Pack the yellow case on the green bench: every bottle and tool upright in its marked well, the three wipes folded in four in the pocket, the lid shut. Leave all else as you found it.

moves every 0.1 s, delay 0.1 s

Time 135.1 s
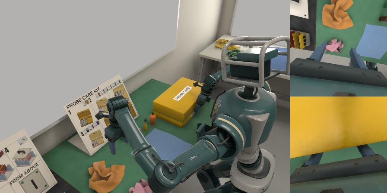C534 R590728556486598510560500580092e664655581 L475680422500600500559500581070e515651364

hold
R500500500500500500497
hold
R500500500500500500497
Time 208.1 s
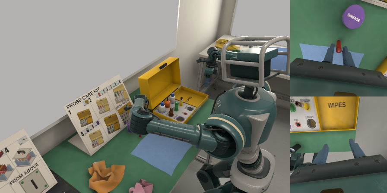C534 R604695578499600501545500589060e678655576 L495728499500600500559500581025e497649428

hold
L500500500500500500497
hold
L500500500500500500497
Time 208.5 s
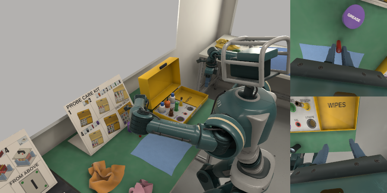C534 R604695578499600501545500589060e678655576 L495728499500600500559500581019e497649428

hold
L500500500500500500497
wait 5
L500498500
L500494500
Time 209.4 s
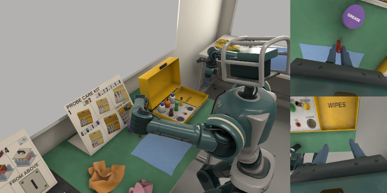C534 R604695578499600501545500589060e678655576 L495728499500600500559500581015e497649428

L500488500
L500483500
L500477499
L501473499
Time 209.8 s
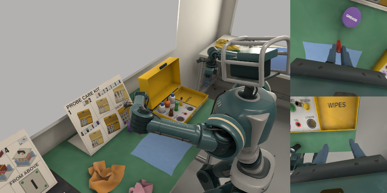C534 R604695578499600501545500589060e678655576 L495721498500600500559500581015e497646426

L502471501
L507471502
L517477505
L528484508
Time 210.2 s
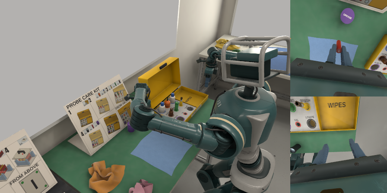C534 R604695578499600501545500589060e678655576 L498709500500600500559500581015e498641426

L535492510e505489512
L537497511e506490515
L538500511e506493517
L538501511
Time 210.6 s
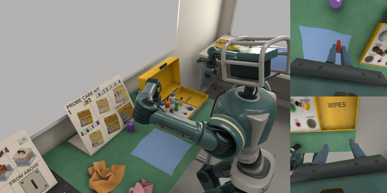C534 R604695578500600501545500589060e678656576 L514707504500600500559500581015e501637432

L538500512
L539500512
L538500514
L536500516
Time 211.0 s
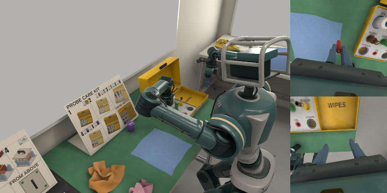C534 R604695578499600501545500589060e678656576 L531707510499600500559501581015e505635442

L534501520
L532501523e516498531
L530501526e519497531
L527500529
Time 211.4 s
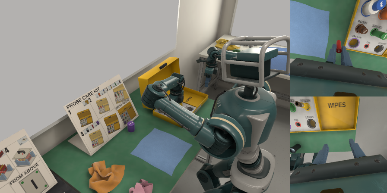C534 R604695578499600501545500589060e678655576 L546707520499600500559501581015e512634456

L526501530
L526501530500501499500
L526501530
L526501530
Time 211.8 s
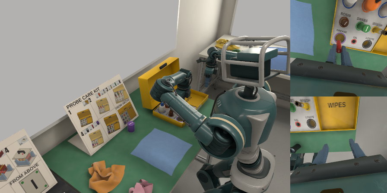C534 R604695578500600501545500589060e678655576 L557707533500600499560501580015e522637469

L523505528
L519509523
L512513514
L505516507
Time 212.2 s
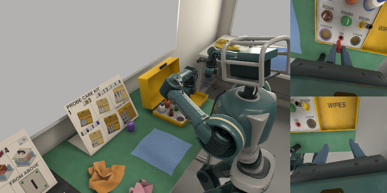C534 R604695578499600501545500589060e678655576 L565711543500600499560501580015e531641478

L501515502
L500512500
L500509500
L500505500
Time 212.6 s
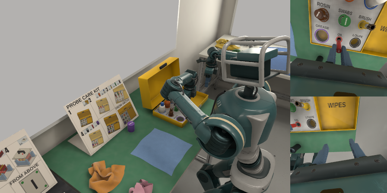C534 R604695578499600501545500589060e678655576 L566716543500600500560500580015e532644479

L500502500
hold
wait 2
L500501500
L500502501
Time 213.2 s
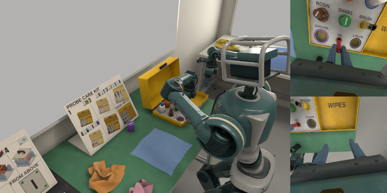C534 R604695578499600501545500589060e678655576 L566717543500600500560500580015e532645479

L500504501
L500505501
L500505500
L500504500
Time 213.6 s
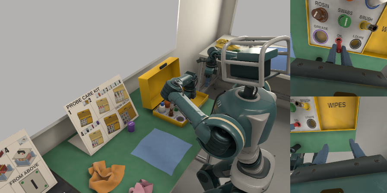C534 R604695578499600501545500589060e678655576 L566719544500600500560500580015e532646480

hold
hold
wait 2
L500501500
L499502500
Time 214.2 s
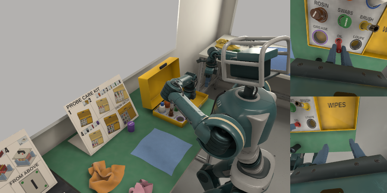C534 R604695578499600501545500589060e678655576 L566720544500600500560500580015e532646480

L499503500
L500504500
L500505500
L500506500
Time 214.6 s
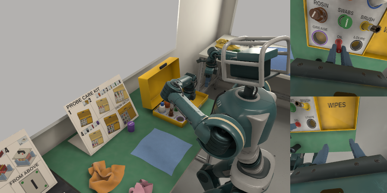C534 R604695578499600501545500589060e678655576 L566721544500600500560500580015e532647480

L500506500
L500506500
L500507500
L500507500
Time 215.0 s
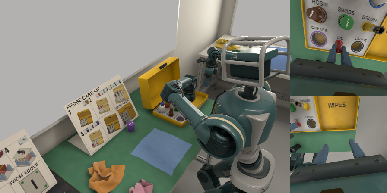C534 R604695578499600501545500589060e678655576 L566724544500600500560500580015e532649480

L500506500
L500505500
L500504500
hold
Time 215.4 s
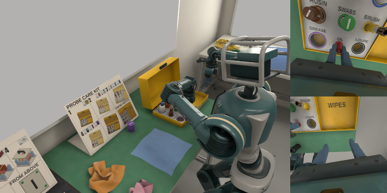C534 R604695578499600501545500589060e678655576 L566727544500600500560500580015e532650481

L500501500
hold
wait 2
L500500500500500500516
hold
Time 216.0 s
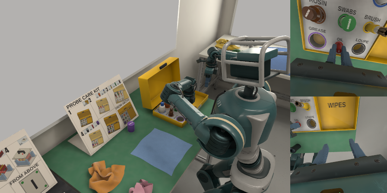C534 R604695578499600501545500589060e678655576 L566727544500600500560500580020e532650481

hold
hold
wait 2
L500498500
L500495500
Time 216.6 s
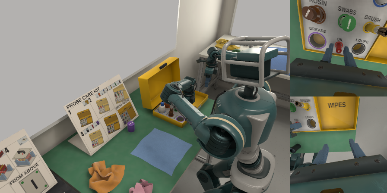C534 R604695578499600501545500589060e678655576 L566727544500600500560500580031e532650481

L500490500
L500486500e501488498
L500482500e502485498
L501478499e500488497
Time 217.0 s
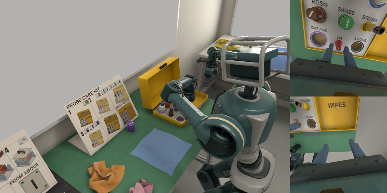C534 R604695578499600501545500589060e678655576 L565722544500600500560500580031e532646480

L500475499
L498475499
L491477497
L483480494500500500505
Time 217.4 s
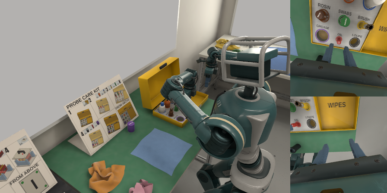C534 R604695578499600501545500589060e678655576 L565711543500600500560500580031e531641478

L473487490
L466494487500500500508
L463498487
L463498487500500500503
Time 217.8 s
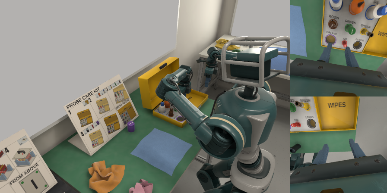C534 R604695578499600501545500589060e678655576 L552706539500600500560500580039e522639470

L464498486
L464498486500500500503
L464498487
L463498487499500501504e487497481
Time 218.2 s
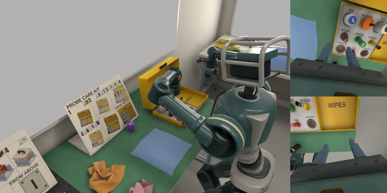C534 R604695578499600501545500589060e678656576 L536705533500600501560499580045e514639461

L463498486
L464498487500500500503
L463498487
L464498486500499500503
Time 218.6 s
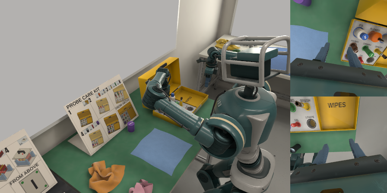C534 R604695578499600501545500589060e678655576 L520705527500600500560500580052e508639452

L464498486
L463498487500500500504
L463498487
L464498486500500501503
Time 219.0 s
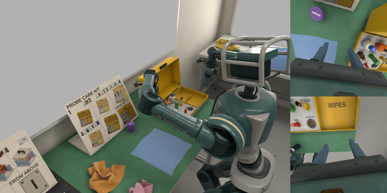C534 R604695578499600501545500589060e678655576 L504704521500600500560499580059e504641445

L464498486
L464499487500500500503
L467505488e497503494
L472512489
